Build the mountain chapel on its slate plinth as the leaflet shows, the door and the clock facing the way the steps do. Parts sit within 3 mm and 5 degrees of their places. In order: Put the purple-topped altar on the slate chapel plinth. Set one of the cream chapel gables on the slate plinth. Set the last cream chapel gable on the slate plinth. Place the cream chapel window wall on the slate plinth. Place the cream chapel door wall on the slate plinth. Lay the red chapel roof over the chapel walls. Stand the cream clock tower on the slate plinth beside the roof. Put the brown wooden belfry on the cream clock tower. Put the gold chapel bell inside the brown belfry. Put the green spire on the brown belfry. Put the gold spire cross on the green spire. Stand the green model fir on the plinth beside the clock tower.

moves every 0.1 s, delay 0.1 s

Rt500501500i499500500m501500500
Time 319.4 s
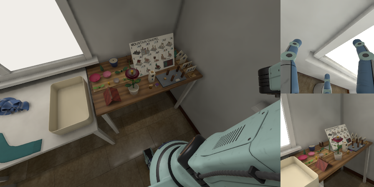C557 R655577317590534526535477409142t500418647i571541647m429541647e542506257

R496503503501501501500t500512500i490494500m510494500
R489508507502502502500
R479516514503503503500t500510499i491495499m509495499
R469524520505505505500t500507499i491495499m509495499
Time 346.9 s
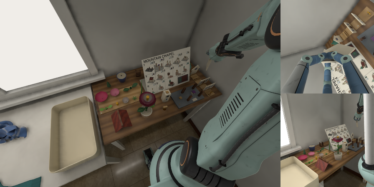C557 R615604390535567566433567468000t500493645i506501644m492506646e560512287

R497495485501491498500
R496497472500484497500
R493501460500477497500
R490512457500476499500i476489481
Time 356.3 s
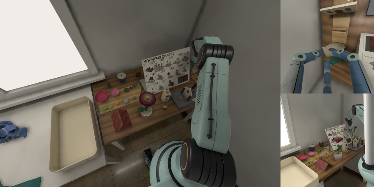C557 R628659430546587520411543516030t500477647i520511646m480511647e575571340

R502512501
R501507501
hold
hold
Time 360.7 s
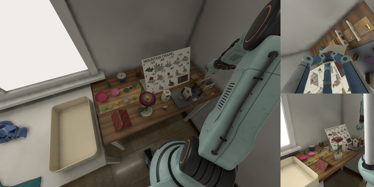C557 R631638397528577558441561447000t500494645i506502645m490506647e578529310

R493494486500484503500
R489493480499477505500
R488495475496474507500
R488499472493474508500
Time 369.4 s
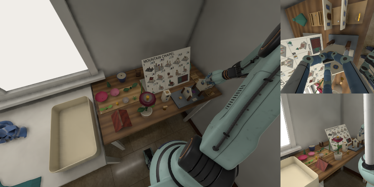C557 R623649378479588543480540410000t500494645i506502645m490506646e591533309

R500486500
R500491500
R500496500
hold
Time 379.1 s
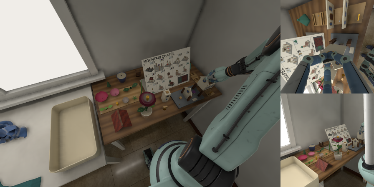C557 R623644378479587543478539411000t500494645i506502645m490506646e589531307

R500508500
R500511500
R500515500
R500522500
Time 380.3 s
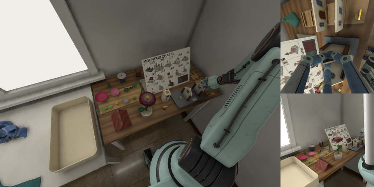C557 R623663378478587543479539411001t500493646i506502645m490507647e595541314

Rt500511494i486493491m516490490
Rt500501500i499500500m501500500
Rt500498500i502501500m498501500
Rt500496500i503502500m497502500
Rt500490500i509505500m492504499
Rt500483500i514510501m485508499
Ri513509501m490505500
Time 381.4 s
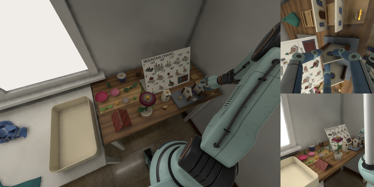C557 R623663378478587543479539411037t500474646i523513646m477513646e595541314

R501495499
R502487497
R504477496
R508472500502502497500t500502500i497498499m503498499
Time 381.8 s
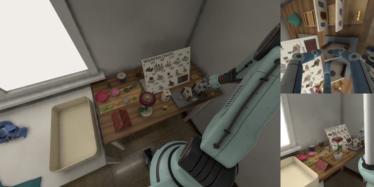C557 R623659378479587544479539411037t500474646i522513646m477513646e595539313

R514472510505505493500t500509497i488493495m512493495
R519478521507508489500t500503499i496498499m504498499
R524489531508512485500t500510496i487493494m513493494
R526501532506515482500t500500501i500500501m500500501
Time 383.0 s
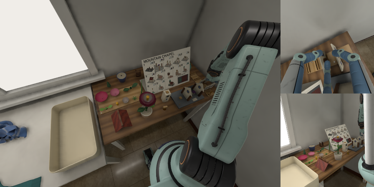C557 R649661390555578530461556427030t500477646i520512646m481512646e584545324

hold
hold
hold
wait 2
R501505500
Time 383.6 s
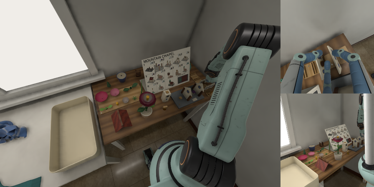C557 R650662389559577526459556428030t500477646i520512646m480512646e583547326

R502510501
R504516502
R506520502
R506520502
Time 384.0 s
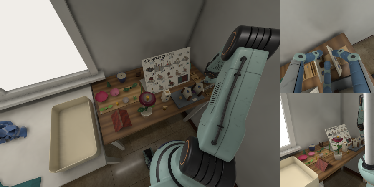C557 R651666390559577526459556428030t500477646i520512646m480512646e584550327

R505517502
R504512501
R502507501
R501503501
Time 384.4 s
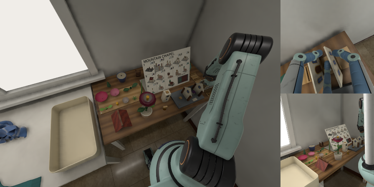C557 R653673390559577526459556428030t500477646i520512646m480512646e587556330

hold
hold
Rt500505500i497498500m503498500
hold
Rt500505500i497498500
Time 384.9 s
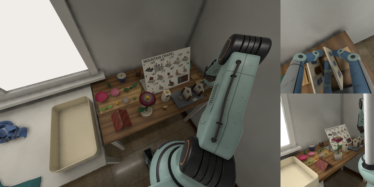C557 R653674390559577526459556428029t500478647i520511646m481511646e587557330

Rt500505500i496498500m503498500
Rt500505500m503498500
Rt500505500i496498500m503498500
Rt500505500i496498500m503498500
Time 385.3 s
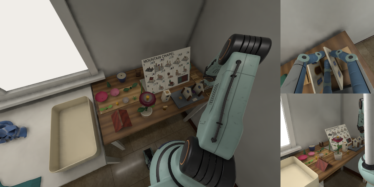C557 R653674390559577526459556428018t500485647i515509646m485509646e587557330

Rt500505500i496498500m503498500
Rt500505500i496498500m503498500
Rt500505500i498499500m504498500
Rt500505500i501500500
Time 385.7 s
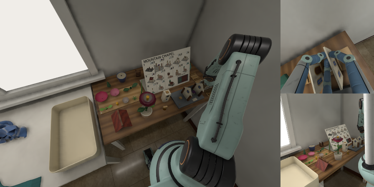C557 R653674390559577526459556428009t500490647i512507647m488507646e587557330

Rt500500499m504498500
Rm504498500
Rm504498500
Rm504497500
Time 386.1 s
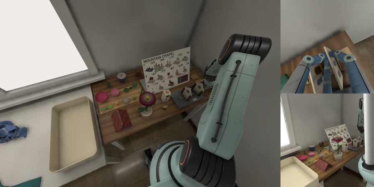C557 R653674390559577526459556428006t500492647i514508647m492505647e587557330

Rt500504498i494497497m505497497
Rt500513493i483490490m515491489
Rt500520488i474485482m524487480
Rt500521486i473484479m526485477
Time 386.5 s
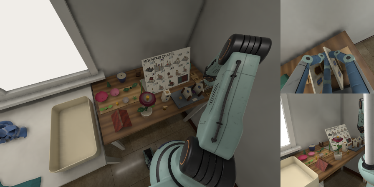C557 R653674390559577526459556428002t500493646i511506646m495503646e587557330

R500497500m525486478
R500493500i474485480
R500485500
R500480500
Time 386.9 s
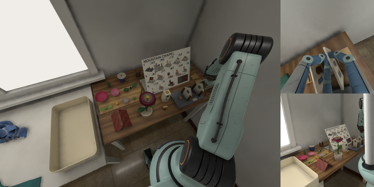C557 R653672390559577526459556428000t500494645i511506646m495503645e587556330

R500480500
R500485500
R500492500
hold
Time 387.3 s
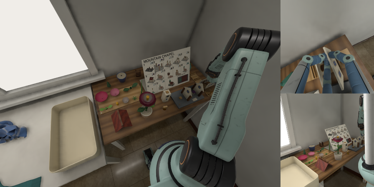C557 R653664391559577526459556428000t500494645i511506646m495503645e585551327

hold
R500494508
R500486517
R498476528500501500500
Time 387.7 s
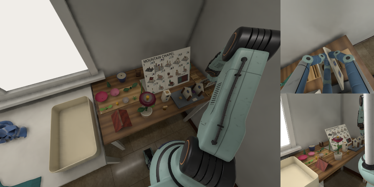C557 R653662393559577526459556428000t500494645i511506646m495503645e585550327

R493468535
R481464532499500501500
R469465523
R458472505500501501500
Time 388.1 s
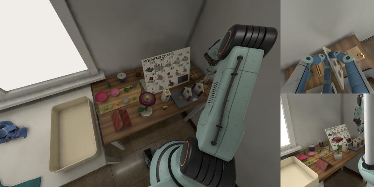C557 R647649406558577525458555427000t500494645i511506646m495503645e581549328

R450482488500501501500
R448492474499501501500
R450500466
R456506463499501501500
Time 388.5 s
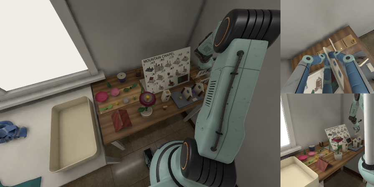C557 R626642399558578524457554428000t500494645i511506646m495503645e569538323

R462511465
R473515474499500501500
R484517484
R493516492
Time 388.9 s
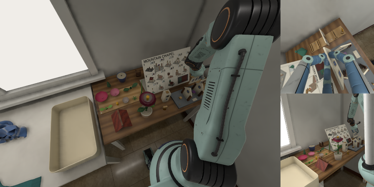C557 R612647387557578524456554428000t500494645i511506646m495503645e561531318

R498512498
hold
R500501500500500501500
hold
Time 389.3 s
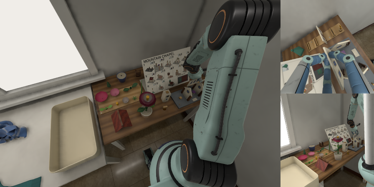C557 R610651386557579523456553428000t500494645i511506646m495503645e561533319

hold
hold
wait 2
R497503500500501499500
R495505500
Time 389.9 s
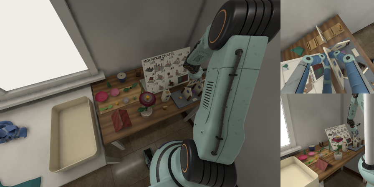C557 R610651386557579523456553428000t500494645i511506646m495503645e561533319

R497506500
R499506500
R500505500
R500505500
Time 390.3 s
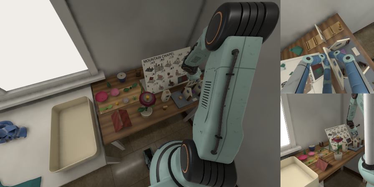C557 R609653386557579523456553428000t500494645i511506646m495503645e560534321

R500507500
R500509500
R500506500
R500502500
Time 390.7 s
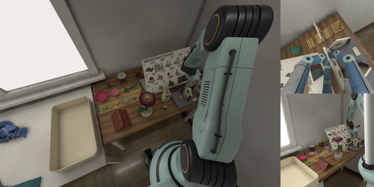C557 R609657386557579523456553428000t500494645i511506646m495503645e561536322

hold
hold
R500507500
R500514500
R500522500
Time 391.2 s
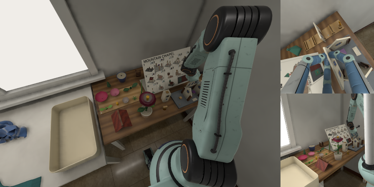C557 R609658386557579523456553428000t500494645i511506646m495503645e561537324

R500527500
R500526500
R500521500
R500514499
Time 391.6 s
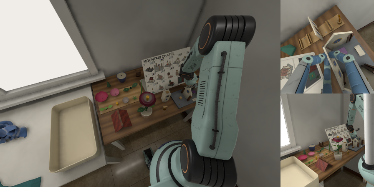C557 R609668386557579523456553428000t500494645i511506646m495503645e562544329

R500508499
R500503500
hold
hold
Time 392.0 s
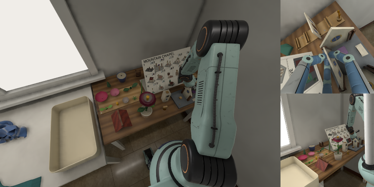C557 R609672386557579523456554428000t500494645i511506645m495503645e562547331

Rt500517489i476487483m522487482
Rt500506496i487493492m509494492
Rt500492500i500501499m494503499
Rt500488501i505504501m489507501
R500501500t500488502i506505501m490507502
Rt500491502i506504502m492506503
Rt500497501i502502501m497502501
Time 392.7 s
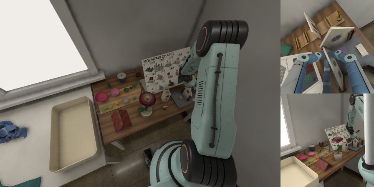C557 R609673386557579523456553428017t500483646i515508646m487508645e562547331

Rt500501500i500500501
R499498500t500501500i499499500
R498494499t500501500
R496486498
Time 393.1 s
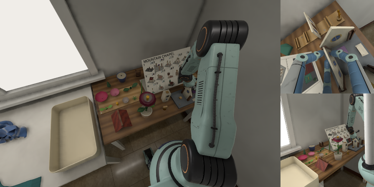C557 R609672386557579523456553428023t500481647i517510647m484510646e562547331

R494475498500501500500
R496467500502505501500t500496500i503502500m496502500
R503463503505509503500
R514467507508514506500
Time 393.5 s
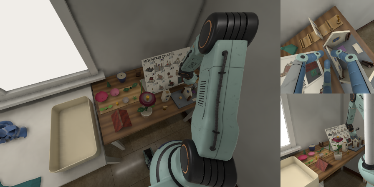C557 R607662385558579522453554430023t500480647i517510647m483510646e560540326

R524476512511519508500
R532485515513522509500
R535493517513523509500
R536499517513523509500
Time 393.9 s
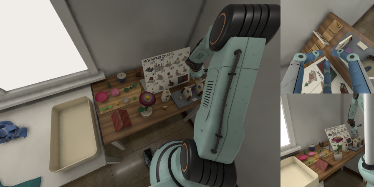C557 R616651389554582520431557454030t500477647i519511647m480512646e565535321

R536505517514522509500
R533512516513521508500
R530518514512521508500
R524520511511518507500
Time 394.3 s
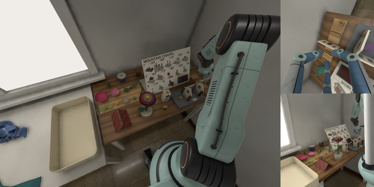C557 R632654397549585519414551492030t500477647i520511647m480512646e574543325

R516518507508512505500
R508512503505507502500
hold
hold
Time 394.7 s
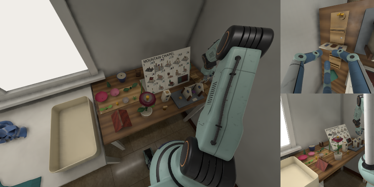C557 R639661400546587519411543516030t500477647i520511647m480512646e580550329

hold
hold
hold
R501505500
R502510500
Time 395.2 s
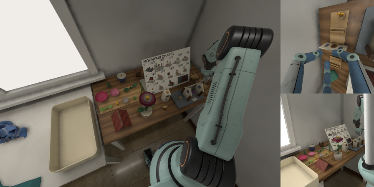C557 R639661400546586520411544516030t500477647i520511647m480512646e580550329

R504517500
R505521500500499500500
R505521501
R504518502
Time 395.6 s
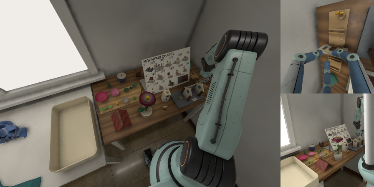C557 R641668400546587520411544516030t500477647i520511647m480512646e582555331

R503513501
R502507500
hold
hold
